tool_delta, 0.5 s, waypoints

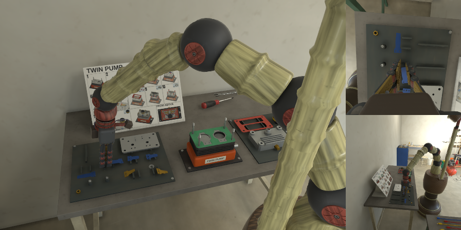R -252 735 725, -15 99 -1, -35 -4 94, 14. Base. Camera 1582, 0 59 81, 100 0 0

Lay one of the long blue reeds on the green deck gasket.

R390490408500495564497 B500500500
